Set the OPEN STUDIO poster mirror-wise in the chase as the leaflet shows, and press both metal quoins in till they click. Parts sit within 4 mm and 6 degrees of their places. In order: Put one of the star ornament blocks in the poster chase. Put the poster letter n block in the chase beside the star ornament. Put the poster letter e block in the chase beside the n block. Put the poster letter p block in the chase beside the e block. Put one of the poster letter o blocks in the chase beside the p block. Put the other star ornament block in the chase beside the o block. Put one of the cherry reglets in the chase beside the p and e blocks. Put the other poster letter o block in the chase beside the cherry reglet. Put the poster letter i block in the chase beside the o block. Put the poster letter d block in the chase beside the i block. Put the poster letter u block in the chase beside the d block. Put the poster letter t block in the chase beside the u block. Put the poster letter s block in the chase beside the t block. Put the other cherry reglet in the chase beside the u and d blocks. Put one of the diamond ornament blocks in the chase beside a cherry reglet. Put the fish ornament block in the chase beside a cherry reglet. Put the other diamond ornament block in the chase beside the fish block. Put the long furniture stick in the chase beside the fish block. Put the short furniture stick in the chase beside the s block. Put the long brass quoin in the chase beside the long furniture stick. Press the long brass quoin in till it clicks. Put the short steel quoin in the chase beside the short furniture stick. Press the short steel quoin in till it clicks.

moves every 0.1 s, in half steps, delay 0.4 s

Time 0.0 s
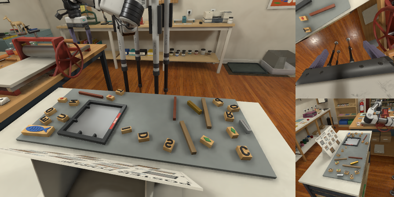C536 R403551463500600501409500541110e481513424

hold
B502503506
B509510520
B517520537
B522527552
B525531559
B524530557
B520525547
B513516531
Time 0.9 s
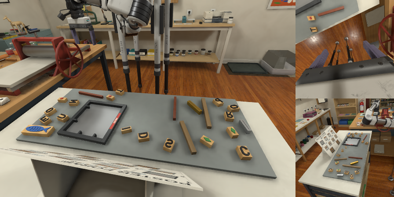C536 R413551451500600500406500534110e491513419

B506507513
hold
hold
hold
hold
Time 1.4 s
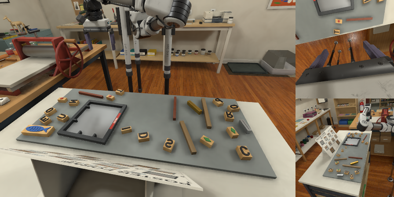C536 R441551426499600501402499518110e526513407

hold
hold
R501500485500508500460e508490507
R504500467500516500460e517486513
R507504447500526500460e514502508
R507514436500532500500e517506506
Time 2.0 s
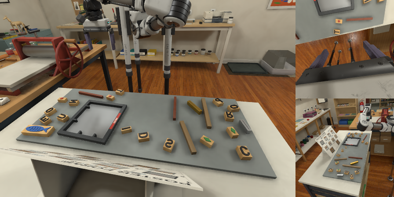C536 R441551426500600501402500518110e526513407

R506554440500528500460e519516505
R505594453498522499461e516536498
R504616467498516499500
R504622478500510500500
R503626486499508502500
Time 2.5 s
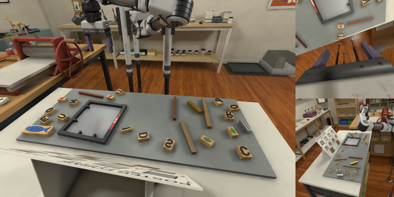C536 R442552416500600501406499535090e529513408

R502622490
R500606494498504499500
R501588496
R501564496
R501542498499500502500
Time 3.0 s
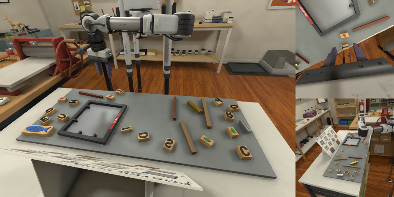C536 R443581408500600501412499548051e533527407

R501522498
R500510500
hold
hold
hold
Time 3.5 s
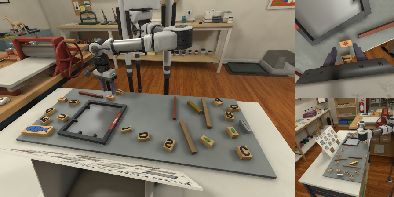C536 R443602407500600501413499549051e533537406

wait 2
R497510501
R494518504500502500500
R496524505
R499526502
R500522500
R500514500
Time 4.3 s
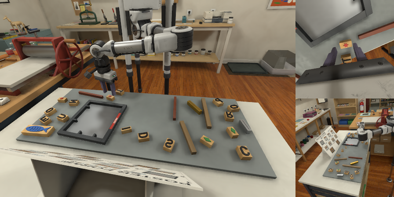C536 R442604407499600500413499549051e533538406

hold
R500502500
hold
hold
R500500500500500500482
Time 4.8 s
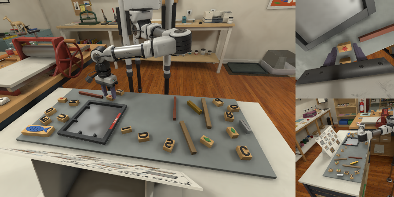C536 R442610408499600501413499550051e532540405

hold
hold
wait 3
R500498500
R500496500
R500486500
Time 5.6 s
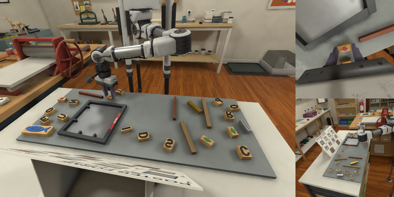C536 R442610408499600501413499550041e532541405

R500474500
R502460494500498500500
R508446484500494500500
R524448460502486501500e522480515
R544464425502476501500e540492524
R552486409500472500500
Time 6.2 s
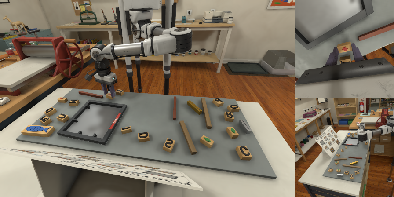C536 R442605407499600500413499550041e532538405

R550506414500474500500
R538522435498480499500
R525526458498488499500
R512520479498494499500
R505512491
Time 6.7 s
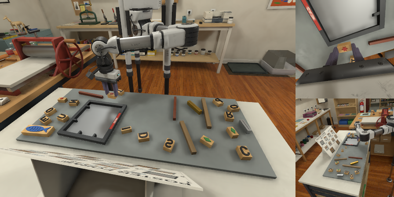C536 R452598390499600501405498532041e540535410

hold
hold
hold
hold
hold
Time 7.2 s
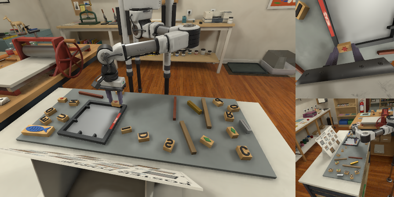C536 R456602384499600500404499526041e542537411

hold
R500512500
R501524503
R501530503
R502528501
R502520501
R502512501
R501506503
R501502503
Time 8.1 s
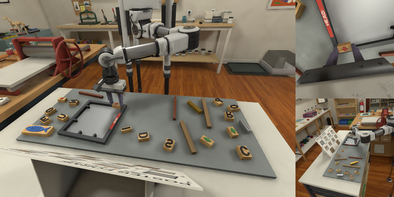C536 R456607384499600500404499526041e542540411

hold
hold
R500500500502500501510
R500500500502500501504
hold
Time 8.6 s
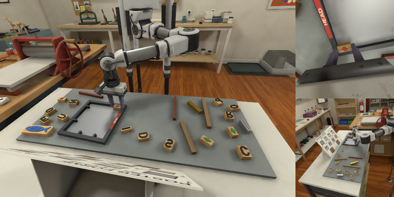C536 R456609384499600500403499526041e542540412

hold
hold
hold
R500496500
R500484500
